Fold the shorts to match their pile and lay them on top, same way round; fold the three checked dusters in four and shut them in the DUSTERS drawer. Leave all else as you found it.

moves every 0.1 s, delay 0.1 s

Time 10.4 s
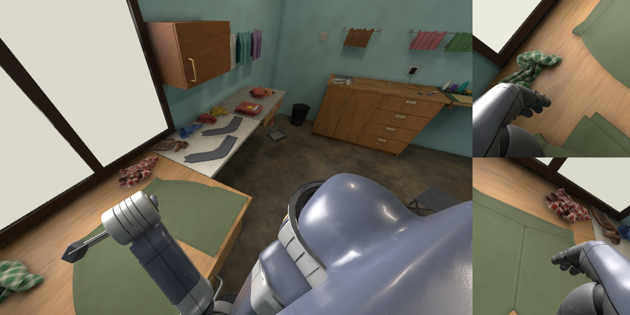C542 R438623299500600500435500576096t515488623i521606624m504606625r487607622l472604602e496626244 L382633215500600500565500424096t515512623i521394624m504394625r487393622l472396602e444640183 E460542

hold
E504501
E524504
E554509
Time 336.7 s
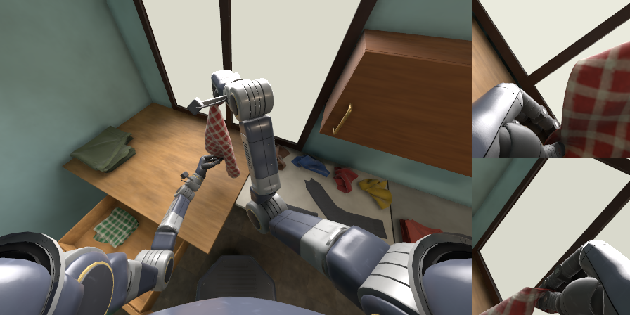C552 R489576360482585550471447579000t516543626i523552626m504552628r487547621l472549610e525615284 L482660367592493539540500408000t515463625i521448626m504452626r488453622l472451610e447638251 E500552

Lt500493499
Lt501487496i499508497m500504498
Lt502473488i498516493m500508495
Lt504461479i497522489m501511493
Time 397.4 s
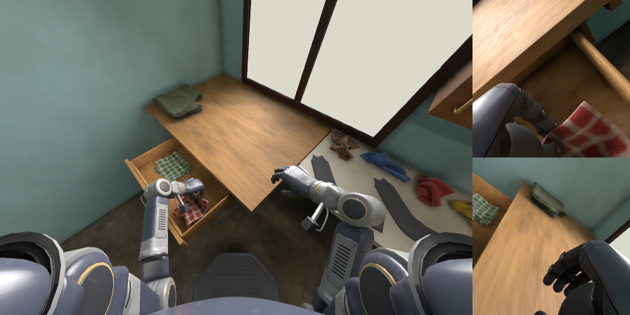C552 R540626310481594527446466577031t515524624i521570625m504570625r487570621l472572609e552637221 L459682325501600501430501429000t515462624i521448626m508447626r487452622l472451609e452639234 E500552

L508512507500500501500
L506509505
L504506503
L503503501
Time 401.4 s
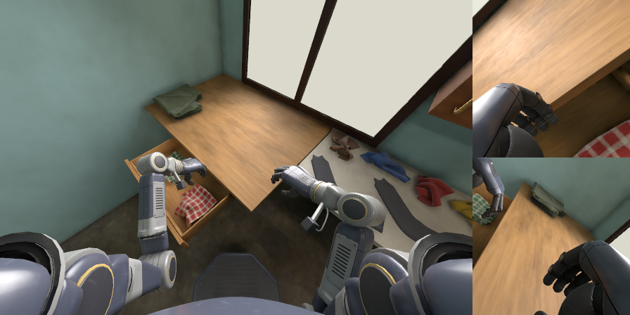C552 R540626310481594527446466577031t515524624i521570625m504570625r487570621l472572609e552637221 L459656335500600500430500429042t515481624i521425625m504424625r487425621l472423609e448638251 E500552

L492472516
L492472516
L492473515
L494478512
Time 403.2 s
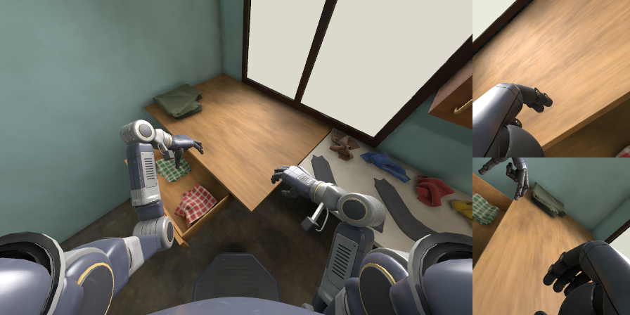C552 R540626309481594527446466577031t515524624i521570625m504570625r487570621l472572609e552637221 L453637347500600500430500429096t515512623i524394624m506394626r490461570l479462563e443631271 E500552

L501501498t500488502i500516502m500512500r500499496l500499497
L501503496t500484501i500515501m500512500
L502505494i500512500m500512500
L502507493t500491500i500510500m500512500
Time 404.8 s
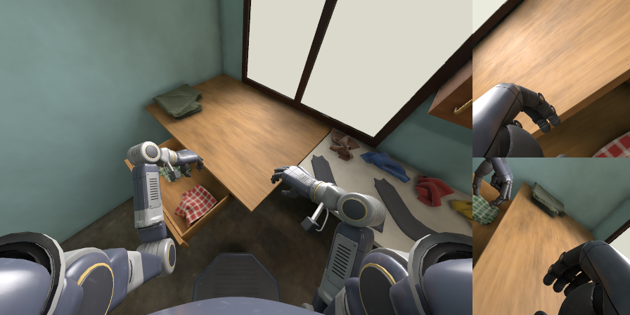C552 R540626309481594527445466577031t515524624i521570625m504570625r487570621l472572609e552637221 L457649338501600501430502429035t515478624i524428625m506428625r490460565l479461559e447637257 E500552

L503507493
L502508493
L502508493
L502507493501500499500
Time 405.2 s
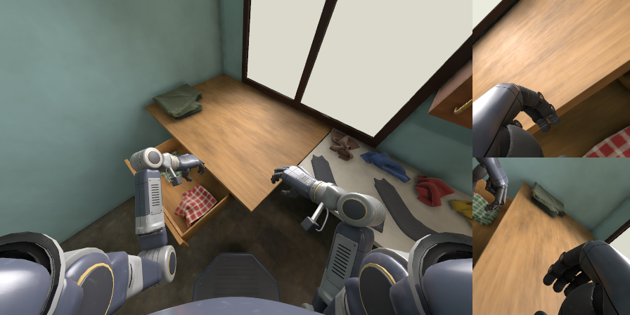C552 R540626309481594527446466577031t515524624i521570625m504570625r487570621l472572609e552637221 L458652335501600501430502429036t515479625i524427625m506427625r490460566l479461560e448638253 E500552

L503508493
L502507494
L502506494
L502504496
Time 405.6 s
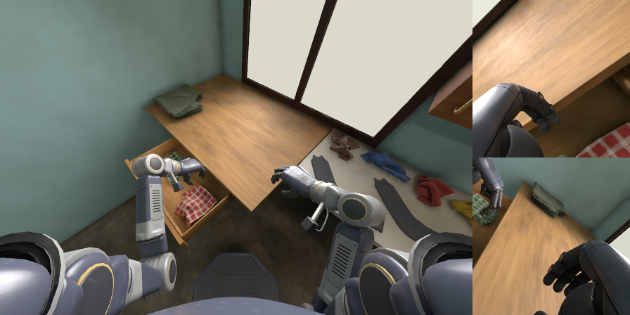C552 R540626310481594527446466577031t515524624i521570625m504570625r487570621l472572609e552637221 L459656333502600502430503429036t515479625i524427625m506427625r490460566l479461560e449638248 E500552

L501502498
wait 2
L500499499
L500500499
L501505499
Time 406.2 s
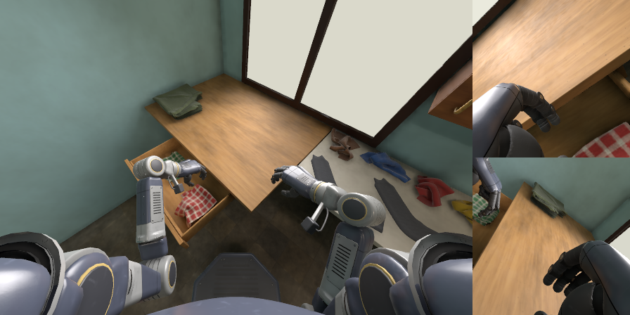C552 R540626310481594527446466577031t515524624i521570625m504570625r487570621l472572609e552637221 L460657332502600502430503429036t515479625i524427625m506427625r490460566l479461560e449639247 E500552

L502511499
L503517499
L504522499
L504524499
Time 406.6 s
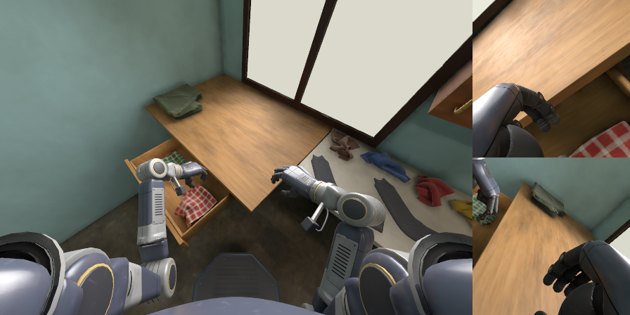C552 R540626310481594527446466577031t515524624i521570625m504570625r487570621l472572609e552637221 L460661332502600502430503429036t515479625i524427625m506427625r490460566l479461560e450639245 E500552

L504524499500500501500
L504524499
L504523500
L504523500500500500500
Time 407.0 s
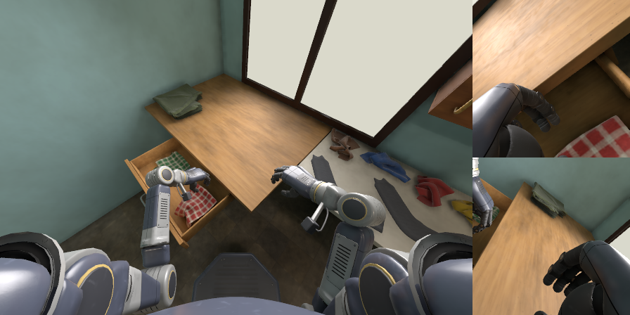C552 R540626310481594527446466577031t515524624i521570625m504570625r487570621l472572609e552637221 L462673332501600502430502429036t515479625i524427625m506427625r490460566l479461560e450639241 E500552

L504523499
L503519499
L502513499
L501506499
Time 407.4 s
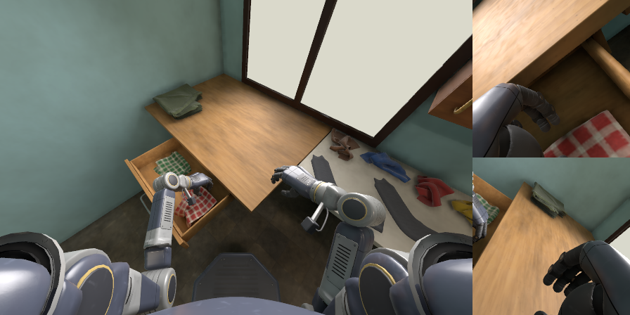C552 R540626310481594527446466577031t515524624i521570625m504570625r487570621l472572609e552637221 L464683332501600501430502429036t515479625i524427625m506427625r490460566l479461560e451639240 E500552

hold
hold
L501502500
L501506500499500501500
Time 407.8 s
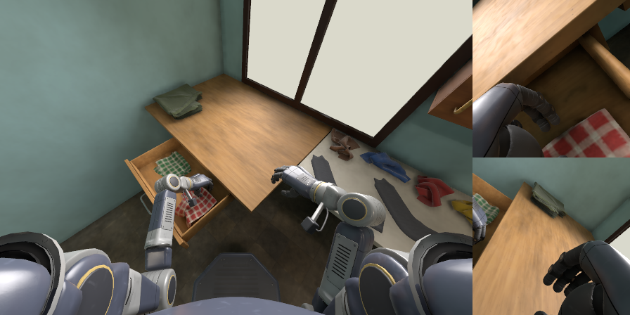C552 R540626310481594527446466577031t515524624i521570625m504570625r487570621l472572609e552637221 L464684332501600502430502429036t515479625i524427625m506427625r490460566l479461560e451639239 E500552

L501511501
L501513501
L501511500
L500507499
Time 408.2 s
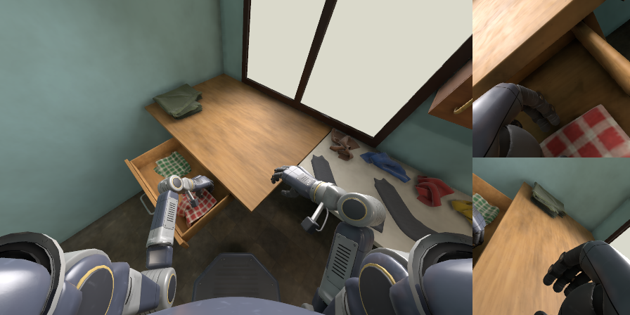C552 R540627310481594527446466577031t515524624i521570625m504570625r487570621l472572609e552637221 L464689333501600500430501429036t515479625i524427625m506427625r490460566l479461560e451639240 E500552

L500506499
L500505500
L500504500
L500503499
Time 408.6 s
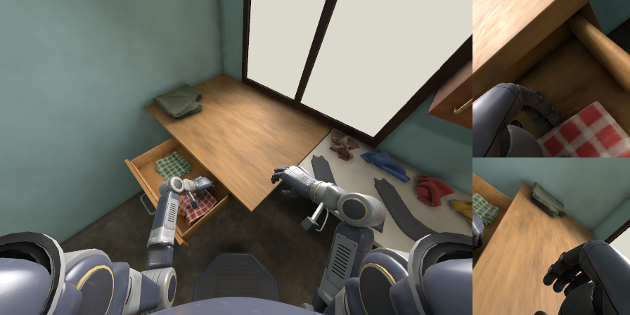C552 R540626310481594527446466577031t515524624i521570625m504570625r487570621l472572609e552637221 L464692333500600500430501429037t515479625i524427625m506427625r490460566l479461560e451639240 E500552

hold
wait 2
Lt500494500i500504500m500505500
L500502499500500500500
hold
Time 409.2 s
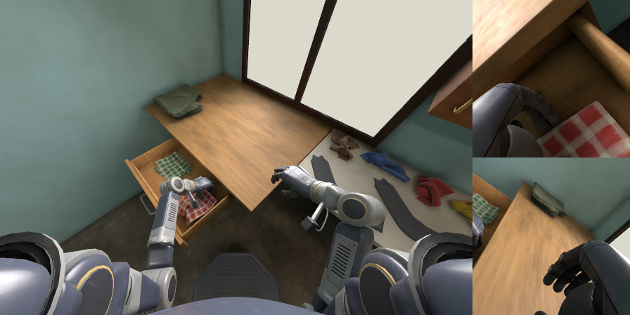C552 R540627310481594527446466577031t515524624i521570625m504570625r487570621l472572609e552637222 L464692333500600500430500429034t515478625i524429625m506430625r490460566l479461560e450639240 E500552

Lt500494499i500504500m500505500
L500502499500500500500t501494499m500505500
Li500504500m500505500
L500502499i500504500m500505500
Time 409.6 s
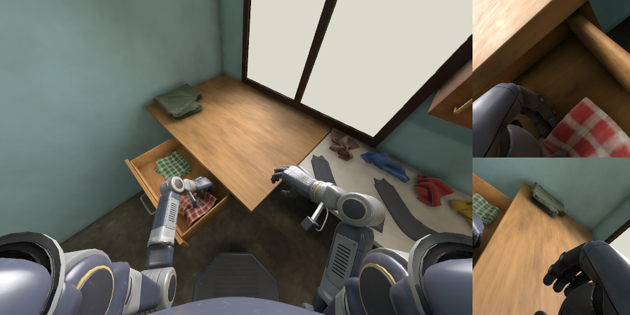C552 R540627310481594527446466577031t515524624i521570625m504570625r487570621l472572609e552637222 L464692333500600500430500429025t515474624i524433625m506435625r490460566l479461560e450639240 E500552

L500502499499500500500t500496500m500505500
Li500504500m500505500
Lt500496500i500504500m500505500
L500502499500500500500t500495500i500504500m500505500
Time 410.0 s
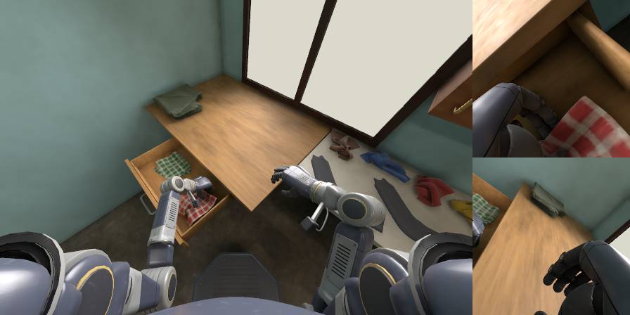C552 R540626310481594527446466577031t515524624i521570625m504570625r487570621l472572609e552637222 L464692333499600499430499429018t515473624i524438625m506441625r490460566l479461560e450639241 E500552

Lt500494500i500504500m500505500
Lt500494500i500504501m500506500
Lt500499499i500504500m500506499
Li500505500m500507499
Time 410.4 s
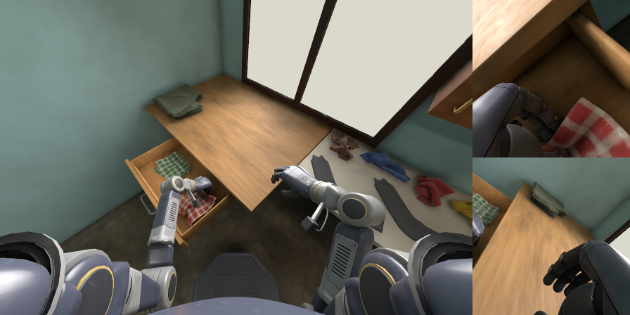C552 R540627310481594527446466577031t515524624i521570625m504570625r487570621l472572609e552637222 L464692333499600499430499429013t515471625i524442626m507445627r490460566l479461560e450639241 E500552

Li500507499m500508498
Lt500498500
L500502497499500500500i500506500m499502499
Li500505499
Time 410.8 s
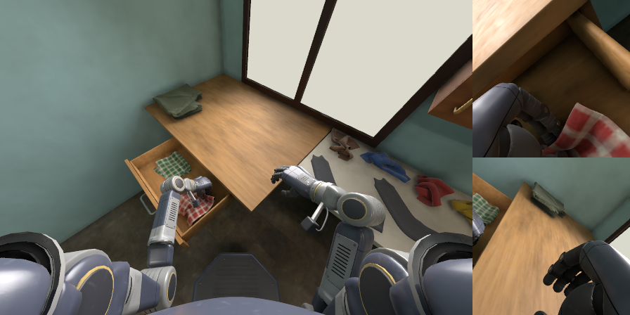C552 R540627310481594527446466577031t515524624i521570625m504570625r487570621l472572609e552637222 L464692333499600499430499429009t515473625i524448625m507449626r490460566l479461560e450639241 E500552

Lt500496500m499503499
Lt502482495i497506497m499510495r500500499l500500499
Lt504469489i495511495m498517491r500500497l501500497
Lt505460481i494515492m497521487
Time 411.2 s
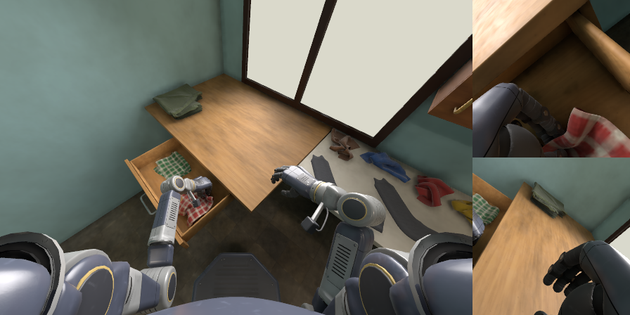C552 R540626310481594527446466577031t515524624i521570625m504570625r487570621l472572609e552637222 L464692333499600499430498429001t515468624i523452624m506451625r490460566l478461559e450639241 E500552

Lt505464483i496516492r500500497
Li496517492m497518489r500500497l501500497
hold
Lt505463482i495518491r500500497
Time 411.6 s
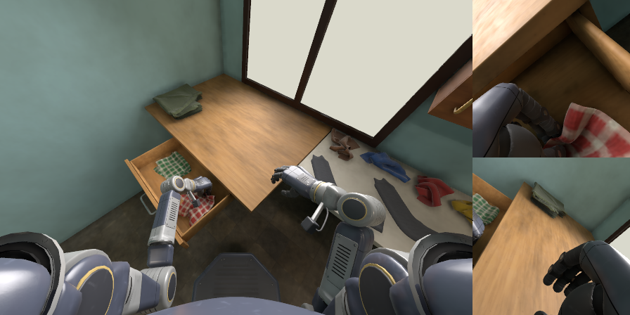C552 R540626310481594527446466577031t515524624i521570625m504570625r487570621l472572609e552637221 L465692333499600499430498429000t515467624i523452625m507453625r490460562l479461556e450639241 E500552

Lr500500497l500500498
Ll500500498
Li494518491r500499497
Ll500499498
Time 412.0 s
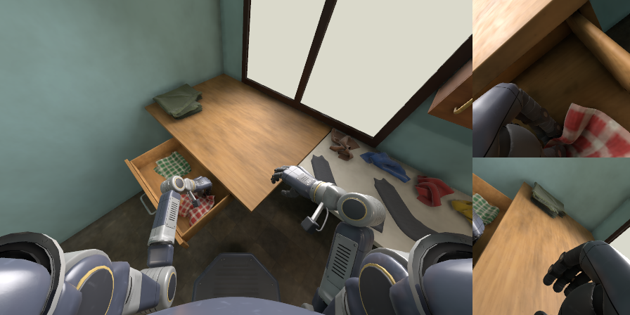C552 R540627310481594527446466577031t515524624i521570625m504570625r487570621l472572609e552637221 L465692333499600499430498429000t515467624i523452625m506453625r490460559l479461553e450639241 E500552

L499501498
L498498497t505461481r499499499
L498494496r499498499l500499499
L497488496501500500500m497518488
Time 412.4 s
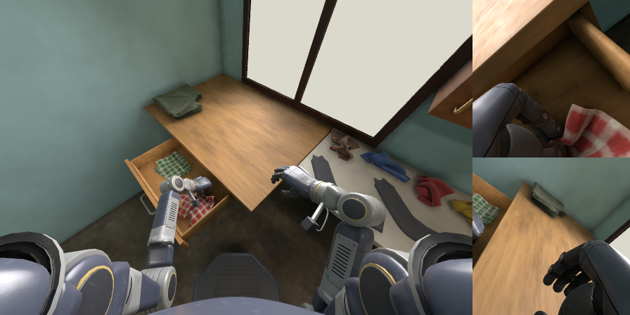C552 R540627310481594527446466577031t515524624i521570625m504570625r487570621l472572609e552637221 L464691332499600498430498429000t515467624i524453625m506453625r490459557l479460551e450639241 E500552

L496483496l500499500
L496481495r500499499l500499500
L496481495
L496482496500500499500
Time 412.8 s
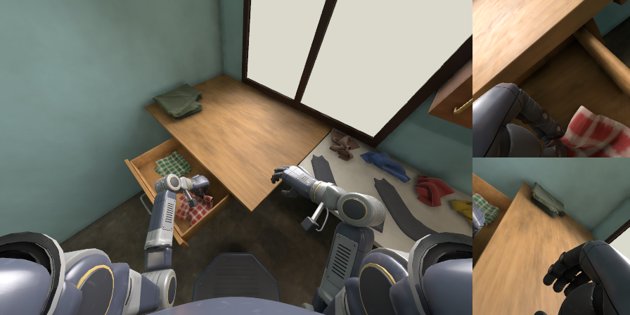C552 R540626310481594527446466577031t515524624i521570625m504570625r487570621l472572609e552637221 L463684331499600499430499429000t515467624i524452625m507453625r490457556l478458551e451639239 E500552

L496483496
L497486496
L498489497
hold
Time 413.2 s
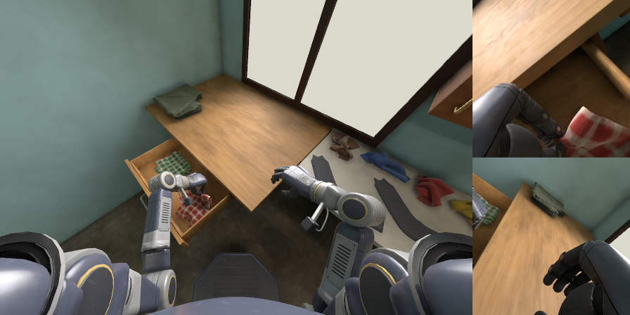C552 R540626310481594527446466577031t515524624i521570625m504570625r487570621l472572609e552637221 L461678329500600500430500429000t515467624i524452625m507453625r490457556l478458551e451639239 E500552

hold
hold
L500499499
hold
hold
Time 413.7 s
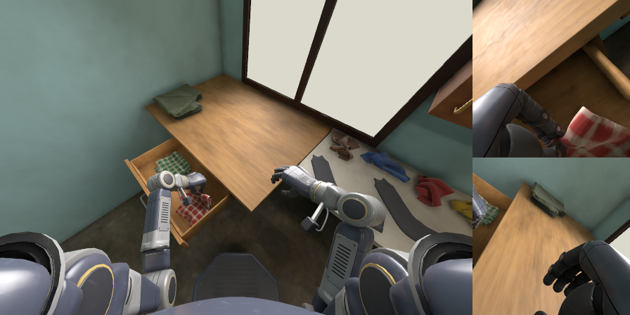C552 R540626310481594527446466577031t515524624i521570625m504570625r487570621l472572609e552637221 L461677329500600499430499429000t515467624i524452625m507453625r490457556l478458551e451639239 E500552

L498496498
L497490496
L495485494
L494481492
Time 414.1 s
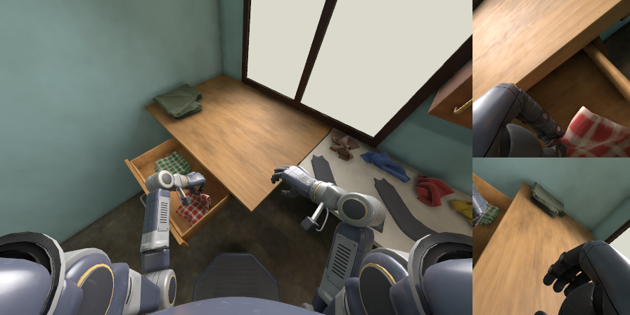C552 R540626310481594527446466577031t515524624i521570625m504570625r487570621l472572609e552637221 L460675328500600499430499429000t515467624i524452625m507453625r490457556l478458551e451639238 E500552

L494479491
L494479492
L493480492
L493480492
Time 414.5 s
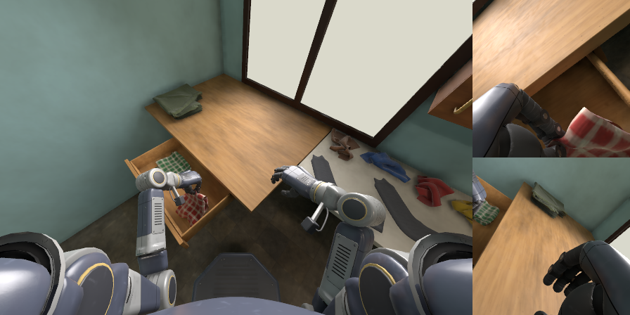C552 R540626310481594527446466577031t515524624i521570625m504570625r487570621l472572609e552637221 L458666325500600500430500429000t515467624i524452625m507453625r490457556l478458551e451639238 E500552

L493479492
L493479492
L494480492
L494479493
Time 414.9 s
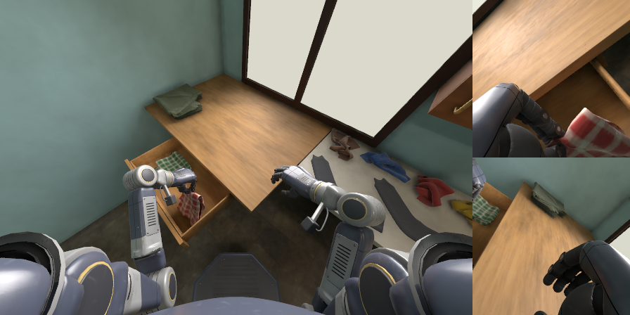C552 R540626310481594527446466577031t515524624i521570625m504570625r487570621l472572609e552637221 L454657322500600500430500429000t515467624i524452625m507453625r490457556l478458551e451639240 E500552

L495478495
L497478497
L499477497
L499477497
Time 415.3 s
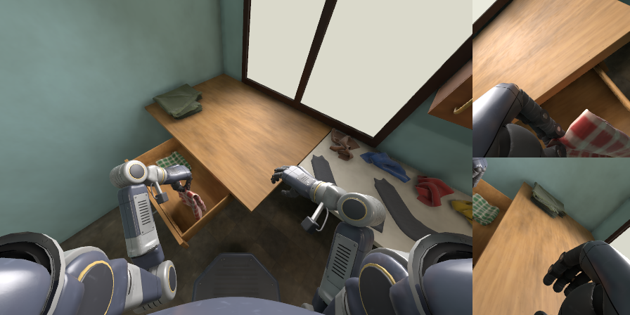C552 R540626310481594527446466577031t515524624i521570625m504570625r487570621l472572609e552637221 L452647319500600500430500429000t515467624i524452625m507453625r490457556l478458551e450639244 E500552

L498477498
L498478498
L498478498
L499478497
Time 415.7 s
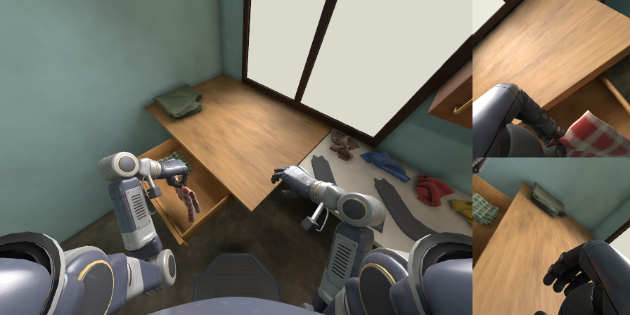C552 R540626310481594527446466577031t515524624i521570625m504570625r487570621l472572609e552637221 L452637319500600500430500429000t515467624i524452625m507453625r490457556l478458551e448638250 E500552

L499482498
L499487498e491498509
L500493498
L500498499
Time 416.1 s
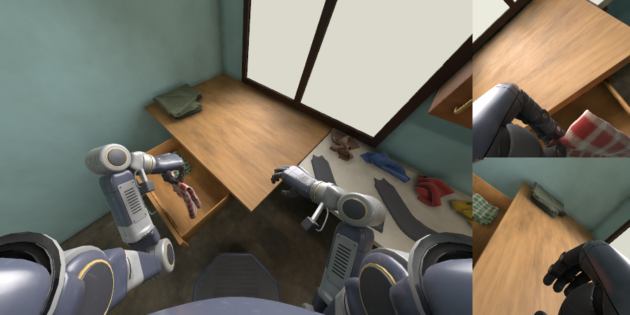C552 R540626310481594527446466577031t515524624i521570625m504570625r487570621l472572609e552637221 L451630318500600500430499429000t515467624i524452625m507453625r490457556l478458551e445637257 E500552

hold
hold
hold
L500499499
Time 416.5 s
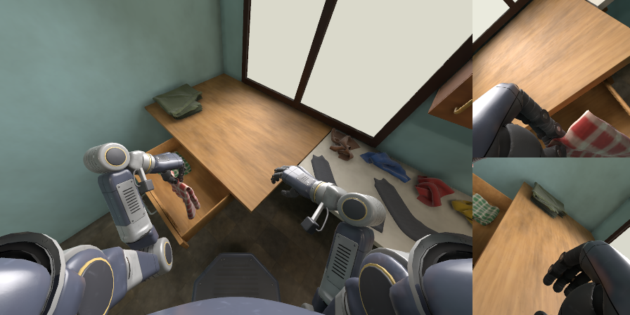C552 R540626310481594527446466577031t515524624i521570625m504570625r487570621l472572609e552637221 L451629318500600499430499429000t515467624i524452625m507453625r490457556l478458551e444636257 E500552

hold
L500499499501500500500
hold
hold
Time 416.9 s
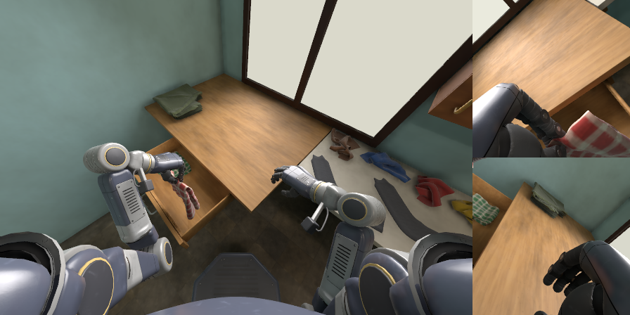C552 R540626310481594527445466577031t515524624i521570625m504570625r487570621l472572609e552637221 L451629318500600500430500429000t515467624i524452625m507453625r490457556l478458551e444637257 E500552

hold
hold
hold
hold
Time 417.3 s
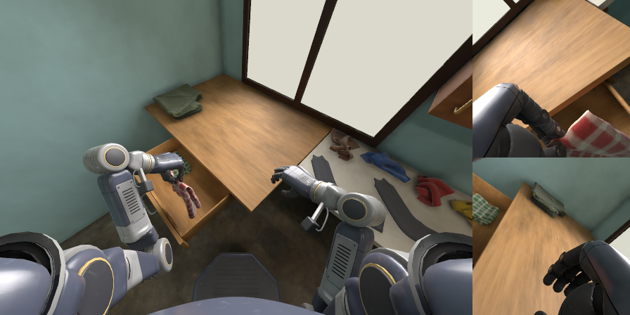C552 R540626310481594527446466577031t515524624i521570625m504570625r487570621l472572609e552637221 L451629318500600500430500429000t515467624i524452625m507453625r490457556l478458551e444637257 E500552

hold
hold
hold
hold
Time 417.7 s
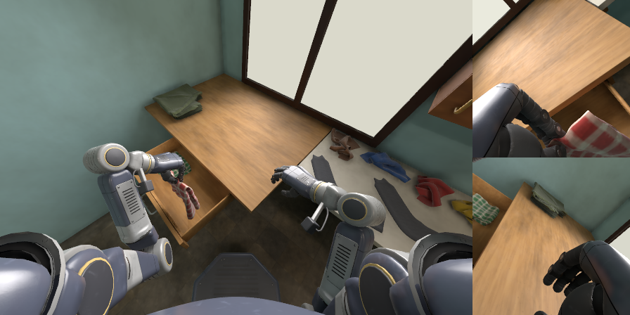C552 R540626310481594527446466577031t515524624i521570625m504570625r487570621l472572609e552637221 L451629318500600500430500429000t515467624i524452625m507453625r490457556l478458551e444637257 E500552

hold
hold
hold
hold
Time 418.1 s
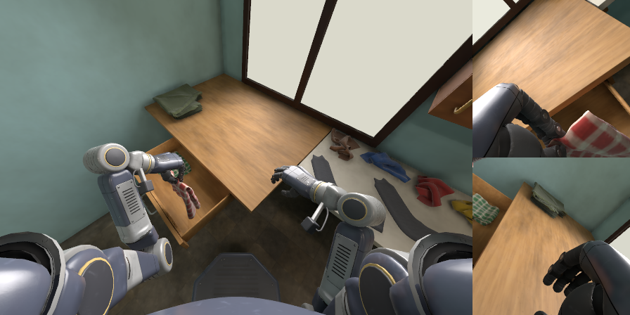C552 R540626310481594527446466577031t515524624i521570625m504570625r487570621l472572609e552637221 L451629318500600500430500429000t515467624i524452625m507453625r490457556l478458551e444637257 E500552

hold
hold
hold
hold
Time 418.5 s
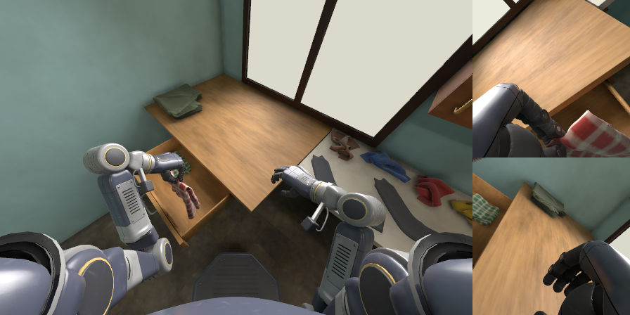C552 R540626310481594527446466577031t515524624i521570625m504570625r487570621l472572609e552637221 L451629318500600500430500429000t515467624i524452625m507453625r490457556l478458551e444637257 E500552

hold
hold
hold
L496497496e490500498
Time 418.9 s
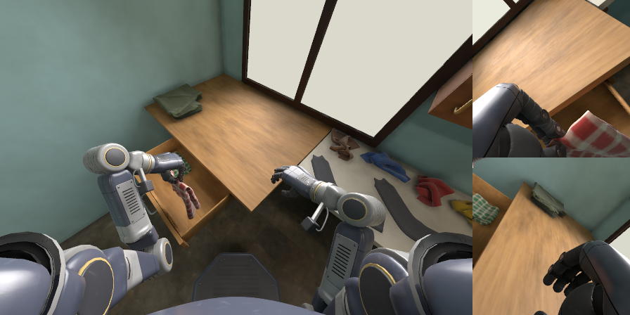C552 R540626310481594527446466577031t515524624i521570625m504570625r487570621l472572609e552637221 L451629318500600500430500429000t515467624i524452625m507453625r490457556l478458551e444637257 E500552

L490495492e480499494
L485493488e473498491
L483492485e469496489
L481491483e468495486
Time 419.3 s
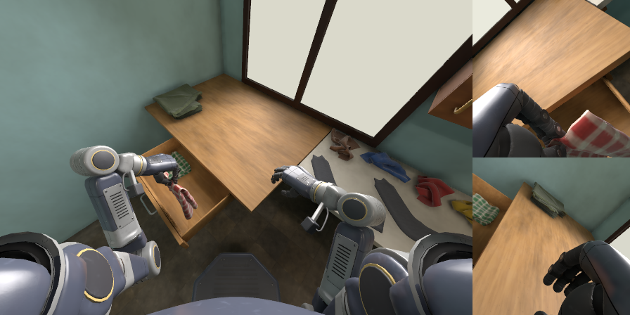C552 R540626309481594527445466577031t515524624i521570625m504570625r487570621l472572609e552637221 L446627314500600500430500429000t515467624i524452625m507453625r490457556l478458551e437636254 E500552

L479491483e469493485
L482492485e475493486
L487494488e482494490
L492496493e489497494
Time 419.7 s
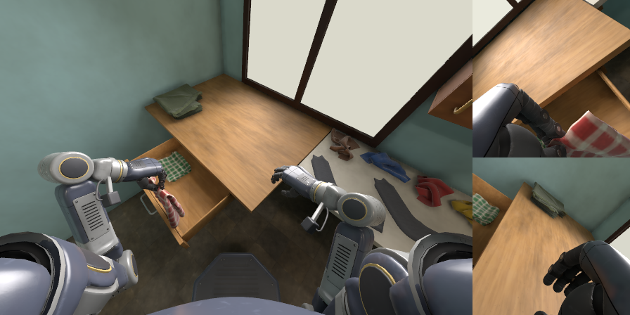C552 R540626310481594527445466577031t515524624i521570625m504570625r487570621l472572609e552637221 L438623308500600500430500429000t515467624i524452625m507453625r490457556l478458551e425634248 E500552

L497498497
hold
hold
hold
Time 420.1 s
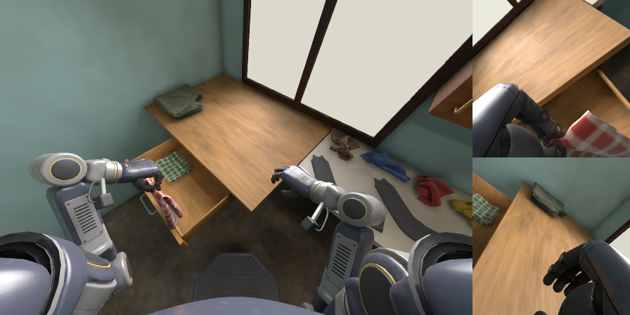C552 R540626310481594527445466577031t515524624i521570625m504570625r487570621l472572609e552637222 L437623307500600500430500429000t515467624i524452625m507453625r490457556l478458551e422633246 E500552

hold
B499501500
B491507500
B479516500
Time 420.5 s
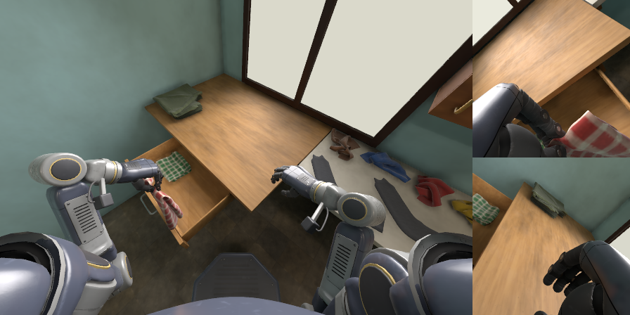C552 R540627309480594527446466577031t515524624i521570625m504570625r487570621l472572609e552637221 L437623306500600500430500429000t515467624i524452625m507453625r490457556l478458551e422633246 E500552

B469523500
B464526500
B467524499
B478517499
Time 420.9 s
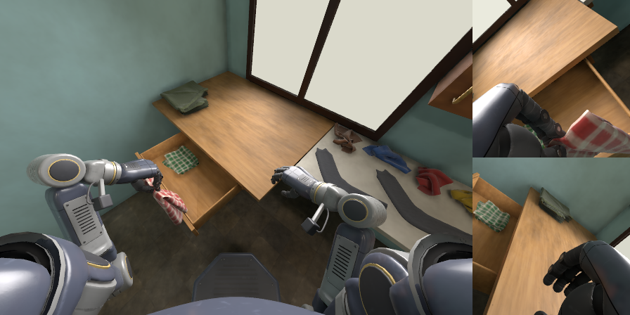C552 R540626309481594528445466577031t515524624i521570625m504570625r487570621l472572609e554637224 L437623306500600500430500429000t515467624i524452625m507453625r490457556l478458551e424633249 E500552

hold
hold
hold
hold
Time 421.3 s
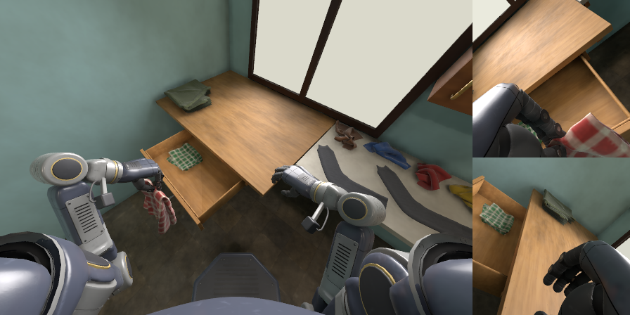C552 R540627310481594527446466577031t515524624i521570625m504570625r487570621l472572609e552637221 L437623307500600500430500429000t515467624i524452625m507453625r490457556l478458551e422633246 E500552

hold
hold
hold
hold
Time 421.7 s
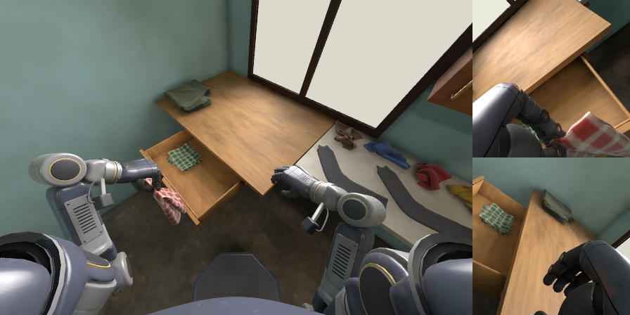C552 R540626310481594528445466577031t515524624i521570625m504570625r487570621l472572609e552637222 L437623307500600500430500429000t515467624i524452625m507453625r490457556l478458551e422633247 E500552

hold
hold
hold
hold
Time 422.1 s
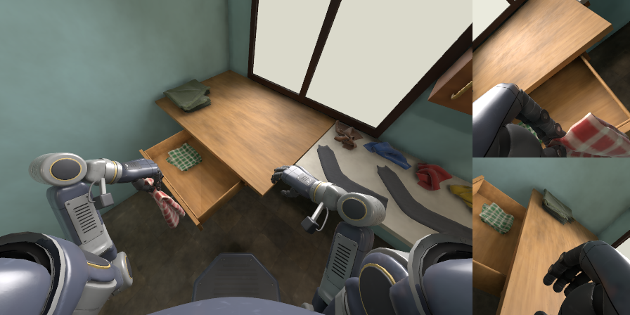C552 R540626310481594527445466577031t515524624i521570625m504570625r487570621l472572609e552637221 L437623307500600500430500429000t515467624i524452625m507453625r490457556l478458551e422633246 E500552

hold
hold
hold
hold
